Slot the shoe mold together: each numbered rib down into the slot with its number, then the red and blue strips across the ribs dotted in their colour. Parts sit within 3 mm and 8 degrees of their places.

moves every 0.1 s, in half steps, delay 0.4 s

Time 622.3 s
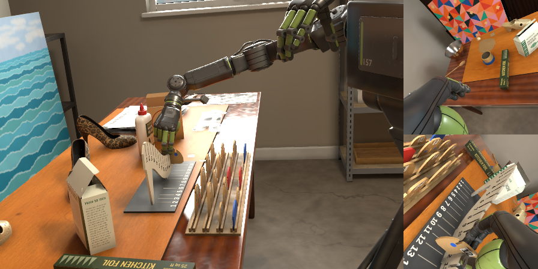C518 R466632625479598497484494402014t515533625i524561626m506562625r490541560l478540555e548565654 L552534476500600500593500537096t515512623i521394624m504394625r487393622l472396602e625516434

R502482518506496499500r500500502l501500502
R504496514
R503504506r500500501
R502514500l500499501
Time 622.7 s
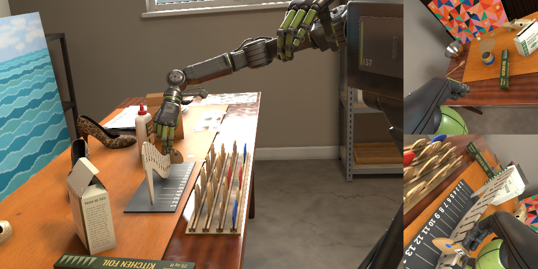C518 R466626625480598500486497401013t515533625i524561626m506561625r490541564l478540557e548563655 L552534476500600500593500538096t515512623i521394624m504394625r487393622l472396602e625516434

R502524498
R502530500
R502530500i499501500
R502520500
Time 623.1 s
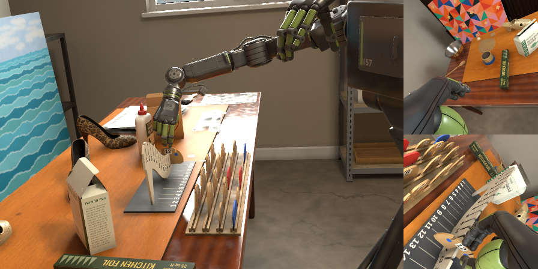C518 R466626628480598502487499401013t515533625i524560625m506561625r490541566l479540559e548562655 L552534476500600500593500538096t515512623i521394624m504394625r487393622l472396602e625516434

hold
Ri500503501
hold
R502504500i501504501
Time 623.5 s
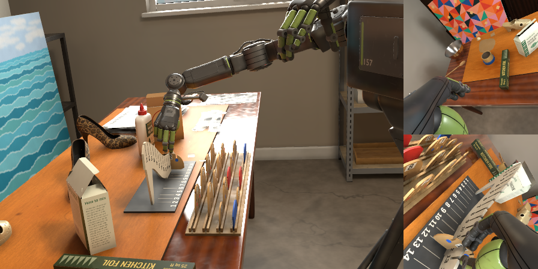C518 R466631627480598501487498401012t515533625i523558625m506561625r490540566l478539559e547565653 L553534476500600500593500538096t515512623i521394624m504394625r487393622l472396602e625516434

R505486489
R511466474502502500500
R524464447502514500500i500501501e523472539
R538476421502528500500i500499500e526468543
R545488410500536500500i500498500e522474533
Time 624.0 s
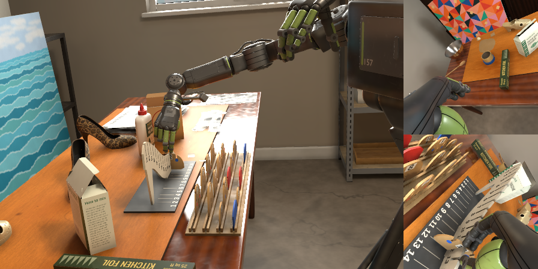C518 R467631627480598501487499401012t515533625i523559625m506561625r490540566l478539559e547565653 L553534476500600500593500538096t515512623i521394624m504394625r487393622l472396602e625516434

R539492412500538500500e512486517
R536494417500538500500
R534496419500538500500
R534496419500538500500
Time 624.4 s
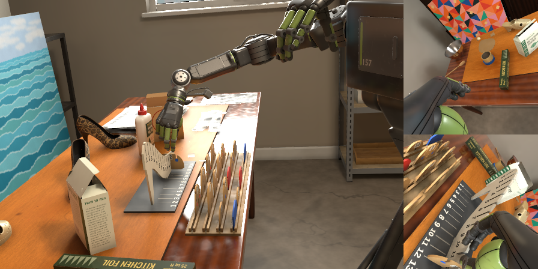C518 R471626617481598505477501403014t515533625i524562626m506561625r490540566l478539559e552560660 L552534476500600500593500538096t515512623i521394624m504394625r487393622l472396602e625516434

R536496417500540498500
R539494410500546500500
R542494400500552500500
R543494394500554500500
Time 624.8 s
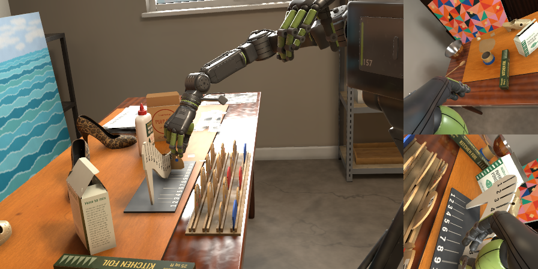C518 R478626599483598511451501413013t515533625i524561626m506561625r490540566l478539559e553557662 L552534476500600500593500538096t515512623i521394624m504394625r487393622l472396602e625516434

R543496394502554500500
R543496392502554502500
R545496392502556502500
R547496393502556500500
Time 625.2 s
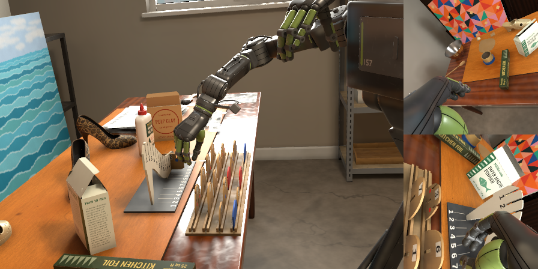C518 R487625580488598516425501434013t515533625i524560626m506561625r490540566l478539559e547563654 L552534476500600500593500538096t515512623i521394624m504394625r487393622l472396602e625516434

R545500396502554500500
R541514406502550500500
R534530419500546500500
R524540449500530500500e518518419
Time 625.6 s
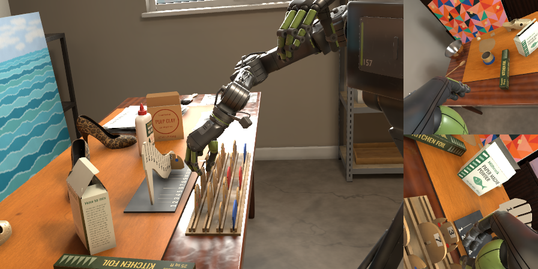C518 R496625556495598520405501469013t515533625i524560626m506561625r490540566l478539559e540575630 L552535476500600500593500538096t515512623i521394624m504394625r487393622l472396602e625516434

R512538480500514500500e511510462
R502524500500506500500
hold
hold
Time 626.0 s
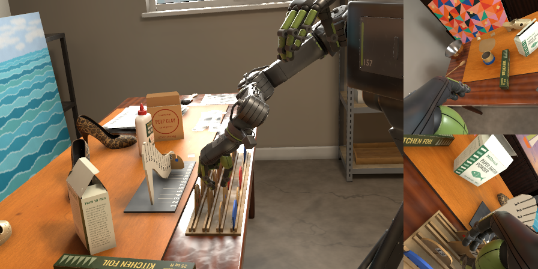C518 R505628535503598521400502507013t515533625i524560626m506561625r490540566l478539559e540582600 L553535476500600500593500538096t515512623i521394624m504394625r487393622l472396602e625516434

hold
hold
R502498502
hold
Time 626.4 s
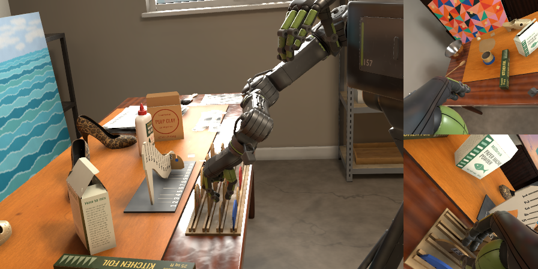C518 R506634533505598521401502514013t515533625i524560626m506561625r490540566l478539559e542584595 L553535476500600500593500538096t515512623i521394624m504394625r487393622l472396602e625516434

R501498504
hold
hold
hold
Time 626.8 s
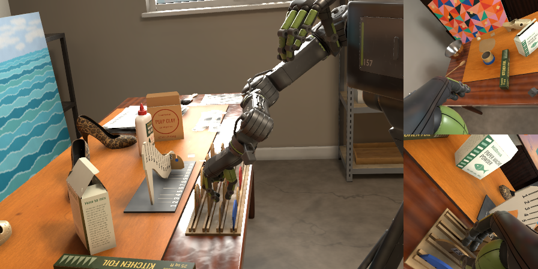C518 R506634533505598521401502514013t515533625i524560626m506561625r490540566l478539559e542584595 L553535476500600500593500538096t515512623i521394624m504394625r487393622l472396602e625516434

R497514504498500500500
R491530507
R493536507
R499530504t500506500i500494500m500495500
R502518502
Rt500506500i500493500m500494500
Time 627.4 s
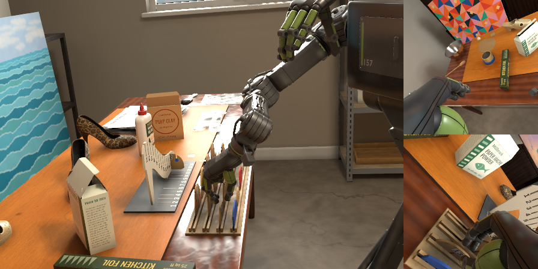C518 R506636533505598520401502514013t515533625i524560626m506561625r490540566l478539559e542584596 L553535476500600500593500538096t515512623i521394624m504394625r487393622l472396602e625516434

Rt500505500i500494500m500494500
R501492504t500502500i500498500m500494500
R501470504t500505498i499496498m500499499
R499440504t501510496i498495497m500498497r500500498l501501498
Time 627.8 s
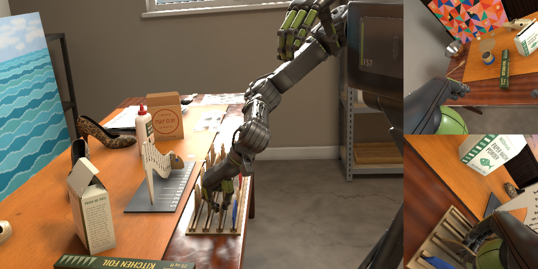C518 R505642533505598520401502514004t515537625i524556626m506557626r490540566l478539559e544586596 L553535476500600500593500538096t515512623i521394624m504394625r487393622l472396602e625516434

R496410513t502515494i499496497m500498497r500500497
R492394529500496498500i499499498m500495497l501501497e470458530
R480412563500482500500t503513496i499497498r500500497e469456574
R467442593498466502500t502510496i498494497m499494497r500500497l501500498
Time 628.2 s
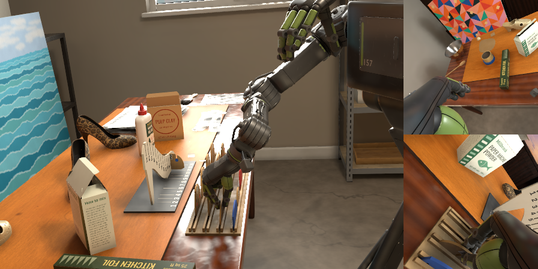C518 R505638533505598520401502514001t515537625i524551626m506553626r490540566l478539559e543586596 L553535476500600500593500538096t515512623i521394624m504394625r487393622l472396602e625516434

R460468612498454502500t501510497l500500498
R458482616498448500500r500500497l500500498
R460488614498446502500
R460490612496446502500i499494498r500501497l500501498
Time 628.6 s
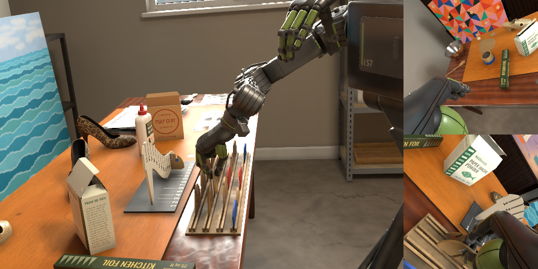C518 R501619542502598520400502505000t515540624i524554626m507555625r490540562l479540556e538578604 L553535475500600500593500538096t515512623i521394624m504394625r487393622l472396602e625516434

R460490614496446502500e551444629
R460490614496446502500e554440610
R462492612496448502500r500501498l500501498e553446588
R461492608497448504500e544450565
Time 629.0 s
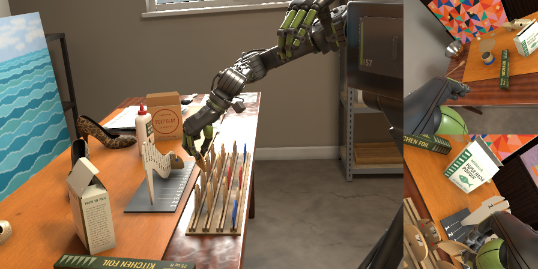C518 R492615567493598518406500466000t515540624i523553625m506555625r490540559l479540554e540571636 L552534476500600500593500537096t515512623i521394624m504394625r487393622l472396602e625516434

R462490600497452504500e534460544
R465488589497458504500r500501499e521474526
R468490585499460504500
R470494584498458502500
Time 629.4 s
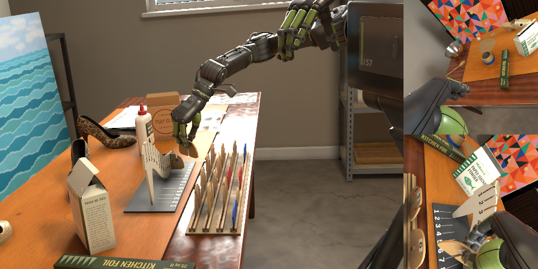C518 R483614591486598512426498432000t515540624i524554626m506555625r490542557l478542552e552559660 L553534476500600500593500538096t515512623i521394624m504394625r487393622l472396602e625516434

R468494585498458502500
R470504578497458504500
R473518574499458504500
R479530561498464502500
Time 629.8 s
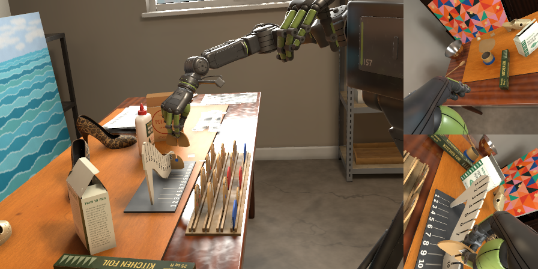C518 R475612611481598505451495413000t515540624i524554626m506555625r490542556l478542551e557553667 L552534476500600500593500538096t515512623i521394624m504394625r487393622l472396602e625516434

R490536534500478502500
R498534512502490502500
R502518504
hold
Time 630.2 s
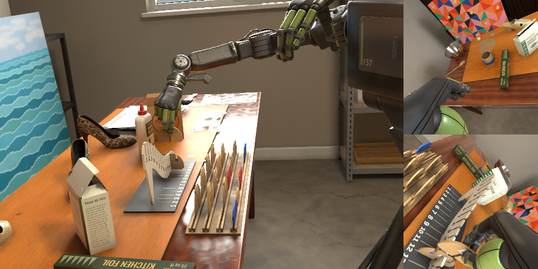C518 R468615628479598497480492402000t515540624i524554626m506555625r490543556l478542551e554557663 L552534476500600500593500538096t515512623i521394624m504394625r487393622l472396602e625516434

hold
hold
hold
hold
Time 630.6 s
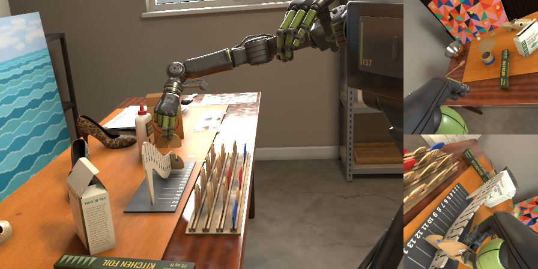C518 R467621631479598495487492401000t515540624i524554626m506555625r490543556l478542551e550561657 L552534476500600500593500538096t515512623i521394624m504394625r487393622l472396602e625516434

R501496496
hold
hold
hold
R504504498498504498500
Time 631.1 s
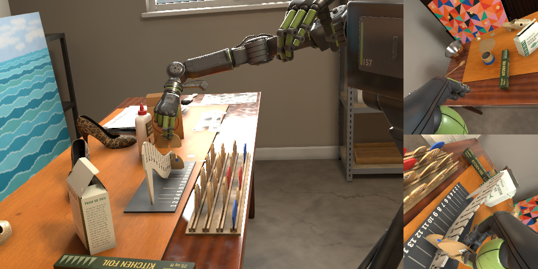C518 R467621631478598495487492401000t515540624i524554626m506555625r490543556l478542551e550561657 L552534476500600500593500538096t515512623i521394624m504394625r487393622l472396602e625516434

R503514496498508498500
R503522496t503511497m500495498
R504526498500504500500
R504528499
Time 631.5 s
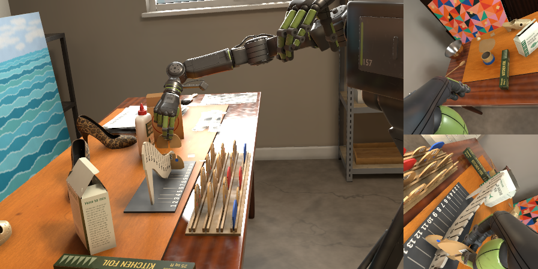C518 R467621630479598495486492401000t515540624i524554626m506555625r490543556l478542551e550561657 L552534476500600500593500538096t515512623i521394624m504394625r487393622l472396602e625516434

R504530501
R502528500
R502524500
R504516499
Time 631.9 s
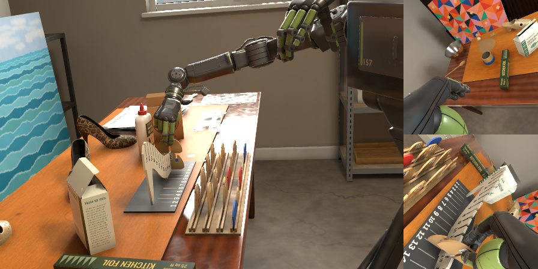C518 R467626630479598495482491402000t515540624i524554626m507555625r490543556l478542551e550563657 L552534476500600500593500538096t515512623i521394624m504394625r487393622l472396602e625516434

hold
hold
hold
R502494498
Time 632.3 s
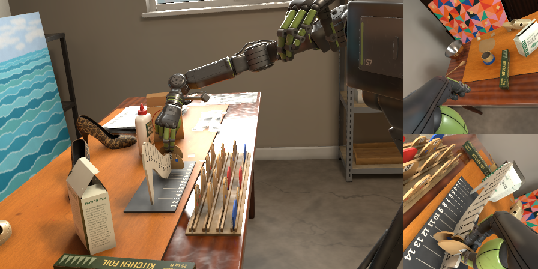C518 R467631630479598495482491402000t515540625i524554626m507554625r490543556l478542551e549566654 L552534476500600500593500538096t515512623i521394624m504394625r487393622l472396602e625516434

R504482498
R502472498
R502466500
R504466499
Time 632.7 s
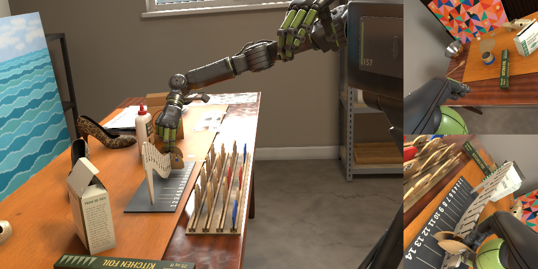C518 R467631630479598495482491402000t515540625i524554626m507554625r490543556l478542551e549566654 L552534476500600500593500538096t515512623i521394624m504394625r487393622l472396602e625516434

R504466499
R504468498
R502468498
R504480499
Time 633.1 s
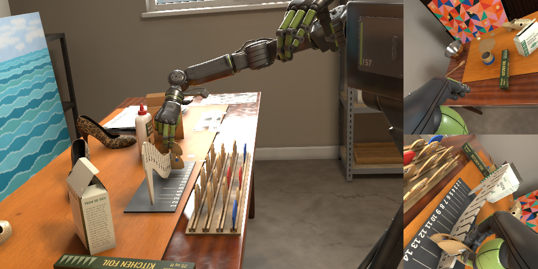C518 R467627630480598496482492402000t516540625i524554626m507555625r490543556l478542551e550564656 L552534476500600500593500538096t515512623i521394624m504394625r487393622l472396602e625516434

Rt501511496
hold
R502498500
hold
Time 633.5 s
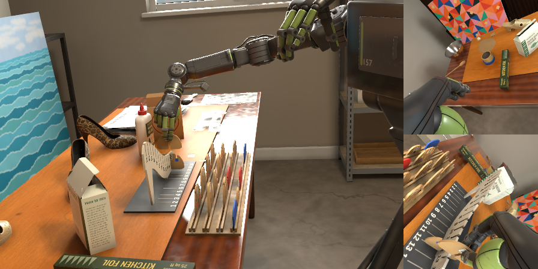C518 R467621630479598495482491402000t516540625i524554626m507555625r490543556l478542551e551562658 L553534476500600500593500538096t515512623i521394624m504394625r487393622l472396602e625516434

R502498498
R502504498504498499500
R502512500508498499500
R502522498
R502526500
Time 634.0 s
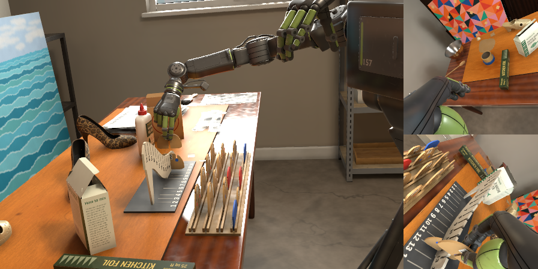C518 R467621630479598495482492402000t515540624i524554626m507555625r490543556l478542551e551562658 L552534476500600500593500538096t515512623i521394624m504394625r487393622l472396602e625516434

R502530500
R504530499
R504530499
R504526499
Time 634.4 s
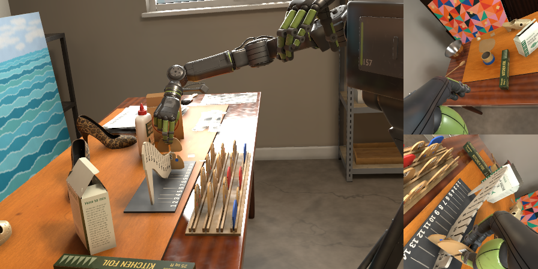C518 R467625630480598499483495402000t515540624i524554626m507555625r490543556l478542551e550563657 L552534476500600500593500538096t515512623i521394624m504394625r487393622l472396602e625516434

hold
R504506499
hold
R502500500
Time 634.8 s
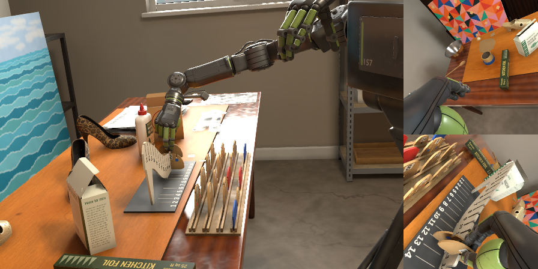C518 R467631630480598498483495402000t515540624i524554626m507555625r490543556l478542551e549566654 L553534476500600500593500538096t515512623i521394624m504394625r487393622l472396602e625516434

hold
hold
Rt501508497i499496498m499496498
Rt500503499i500499499m500499499
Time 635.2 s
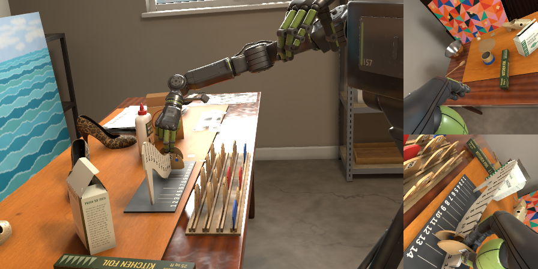C518 R467632630480598498483495402000t515540624i524554626m507555625r490543556l478542551e549567654 L552534476500600500593500538096t515512623i521394624m504394625r487393622l472396602e625516434

Rt500499500i500501500m500501500
Rt500497500i500503500m500503500
Rt500495500i500505500m500505500
Rt500494500i500507500m500506500r500500503l500498504
Rt500496500i500504500m500503500r500499504l500499503
Rr500498507l501498506
R502492500i500501500r500499504l501500503
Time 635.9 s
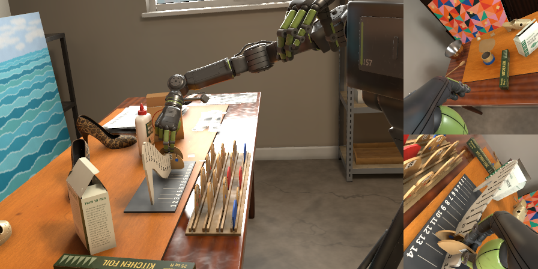C518 R467633630480598498483495402003t515538624i524555626m507556625r490543556l478542551e549567653 L552534476500600500593500538096t515512623i521394624m504394625r487393622l472396602e625516434

R502474500504498501500r500500504l500500503
R502456500506494501500i499500500r500500502l500500502e498472512
R505464509506494501500i500499500
R506480519504496499500r500500502
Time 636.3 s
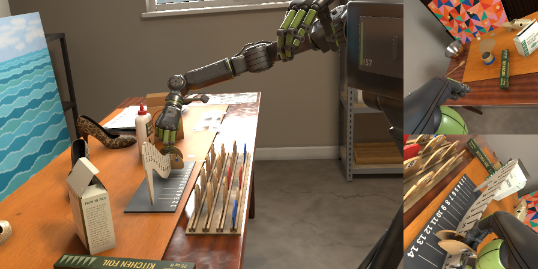C518 R467633630480598498483495402013t515533624i524561625m507561625r490541560l478540555e549567653 L552534476500600500593500538096t515512623i521394624m504394625r487393622l472396602e625516434

R506496515502496500500r500500502l500500501
R503504506
R502516500r500499501
R502524498l501499501
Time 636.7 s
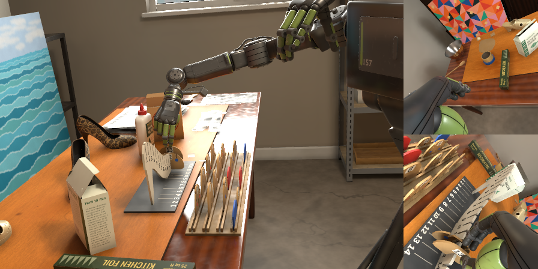C518 R467627631479598501486498401013t515533624i524561625m507561625r490541564l478540558e549562656 L552534476500600500593500538096t515512623i521394624m504394625r487393622l472396602e625516434

R504530498
R504530499i500502501
R502522500
Ri500503501
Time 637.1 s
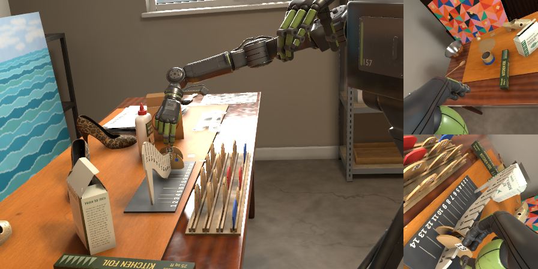C518 R467628633479598502488499401012t515533624i524559625m507561625r490541566l478540559e549563655 L552534476500600500593500538096t515512623i521394624m504394625r487393622l472396602e625516434

hold
Ri500505501
R502504500
R509486491i501506502
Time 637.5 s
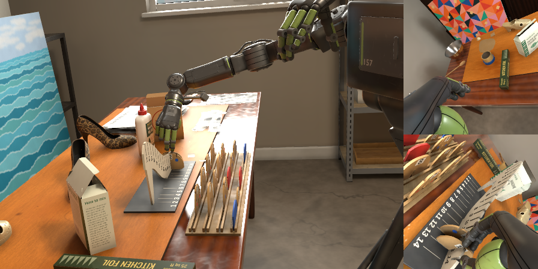C518 R467632633479598501488498401011t515533624i523558625m506561625r490540566l479539560e548565653 L553534476500600500593500538096t515512623i521394624m504394625r487393622l472396602e625516434

R518466480502504500500i501506502
R531466462500514502500i500501500
R545480444499524504500i500498499
R550490433497532504500i500497499
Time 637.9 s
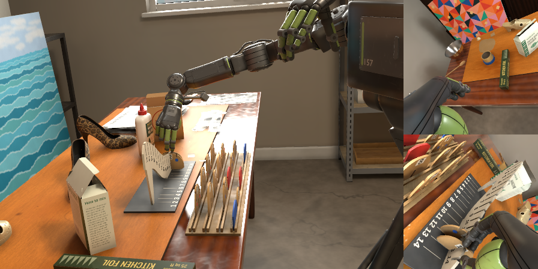C518 R467632633480598501488499401012t515533624i523558624m507561625r490540566l479539560e548565653 L553534476500600500593500538096t515512623i521394624m504394625r487393622l472396602e625516434

R548494433497536504500
R544496436497536504500
R541498438495536505500
R539498443494534503500
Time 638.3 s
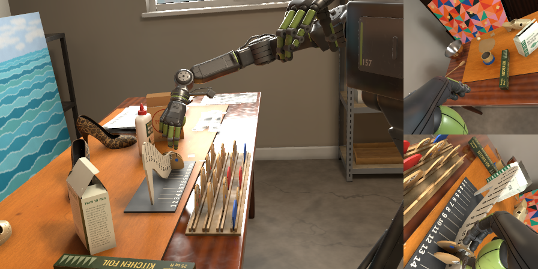C518 R473628625479598504478499402014t515533624i524563626m506561625r490540566l479539560e556561664 L552534476500600500593500537096t515512623i521394624m504394625r487393622l472396602e625516434

R540496447496532502500
R540496447497532504500e506520499
R543498440497536504500e507546491
R544498434497542504500e504564481
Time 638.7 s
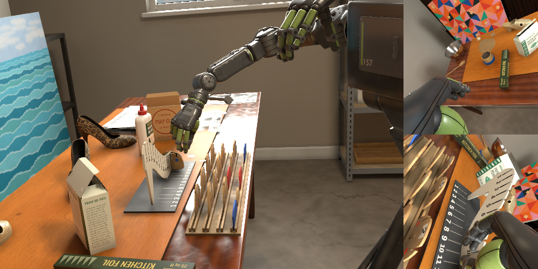C518 R482627612477597508453496412013t515533624i524561625m506561625r490540566l479539560e561556670 L552534476500600500593500538096t515512623i521394624m504394625r487393622l472396602e625516434

R547496428497548506500
R552496421495552509500
R554496417495554509500
R556496416497554508500
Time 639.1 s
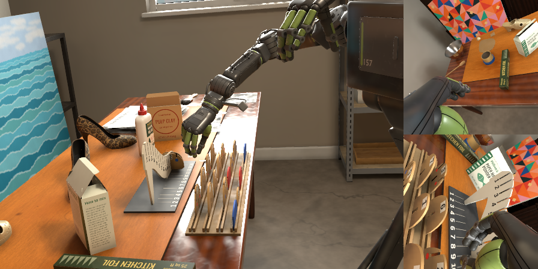C518 R490627600477597511433492426013t515533624i524561625m506561625r490540566l479539560e563560670 L552534476500600500593500537096t515512623i521394624m504394625r487393622l472396602e625516434

R556498416497554506500
R556502414497554506500e487590369
R552514421497552506500e495576366
R549528427497550506500e508564370
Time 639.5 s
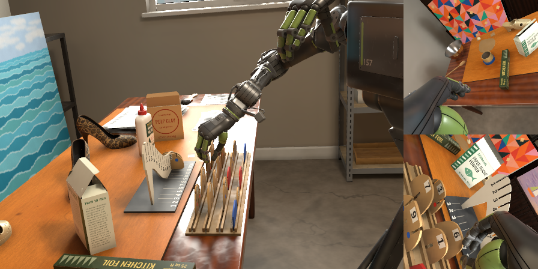C518 R501627584477596516411486456013t515533624i524561625m506561625r490540566l479539560e561578659 L552534476500600500593500538096t515512623i521394624m504394625r487393622l472396602e625516434

R536538449499538504500
R519540475500520502500
R507530495500508502500
hold
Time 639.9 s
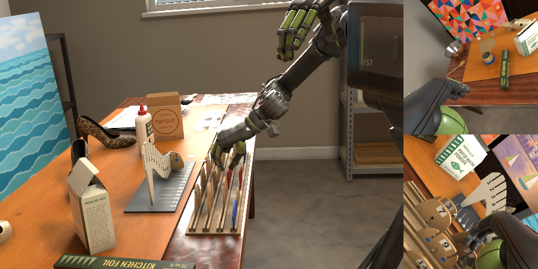C518 R513628566479596521402480495013t515533624i524561625m506561625r490540566l479539560e559598633 L552535476500600500593500538096t515512623i521394624m504394625r487393622l472396602e625516434

R500502502
hold
hold
hold
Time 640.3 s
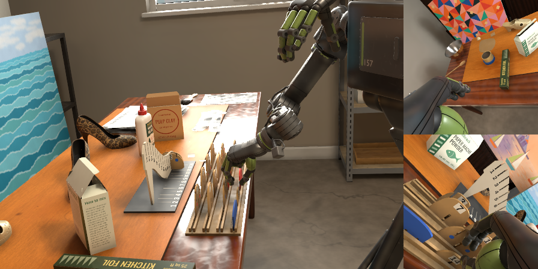C518 R518636559481595524404478514013t515533624i524561625m506561625r490540566l479539560e563605620 L553535476500600500593500538096t515512623i521394624m504394625r487393622l472396602e625516434

hold
R501498504
hold
hold
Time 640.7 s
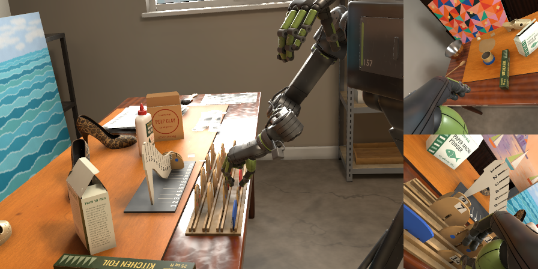C518 R518637559481595524404477514013t515533624i524561625m506561625r490540566l479539560e563605620 L553534476500600500593500538096t515512623i521394624m504394625r487393622l472396602e625516434

R502512504500500498500
R504526503
R504530503
R502524502t500505500i500496500m500495500
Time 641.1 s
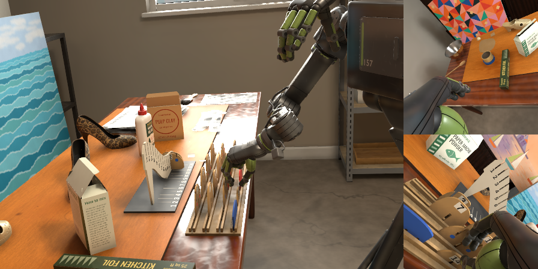C518 R518637559481595524404477514013t515533624i524561625m506561625r490540566l479539560e563605620 L553535476500600500593500538096t515512623i521394624m504394625r487393622l472396602e625516434

R502514502
Rt500505500i500495500m500495500
Rt500505500i500495500m500495500
Rt500504500i500495500m500495500
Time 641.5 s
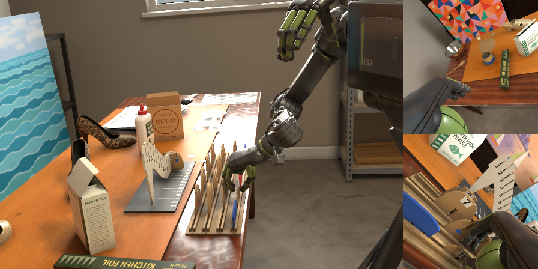C518 R518642560482595524403478514013t515533624i524561625m506561625r490540566l479539560e564606620 L553535476500600500593500538096t515512623i521394624m504394625r487393622l472396602e625516434

Rt500499500i500495500m499500500
Rt501505498i499499499m499498498
Rt501510496i499498498m500497497r500500498l500501498
R500494502t501514495i498497498m500495497r500500497l501500497
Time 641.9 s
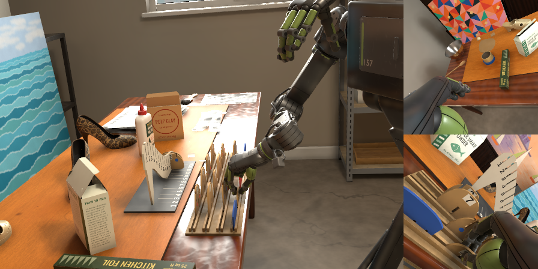C518 R518643560482595524403478514002t515538625i524555626m507555626r490540566l479539560e565606620 L553535476500600500593500538096t515512623i521394624m504394625r487393622l472396602e625516434

R500470500t501512496m500495498
R498440502500498500500i499495498r500500497l501500497e480484501
R495412511500486498500t501510497r500500497e468472518
R487400526502474498500l500500497e463460545
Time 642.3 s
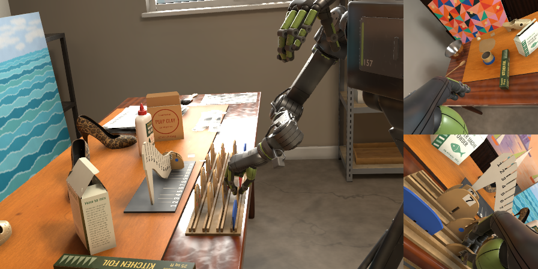C518 R518643560482595524403478514000t515539624i524554625m506554625r490540565l479539559e565606620 L553535476500600500593500538096t515512623i521394624m504394625r487393622l472396602e625516434

R469422554501460496500r499500497
R452452581503450496500
R442476598503446496500r500501497l500501498
R440490602501446496500
